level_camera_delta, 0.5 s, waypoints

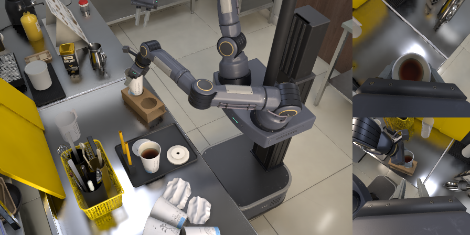R -174 873 1336, -21 84 -50, -93 0 38, 30. L -227 1059 1182, -47 86 19, 38 0 93, 79. Base. Camera 2009, -1 75 66, 100 2 0

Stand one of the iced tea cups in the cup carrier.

R500500499 L497550502500500500497 B500500500
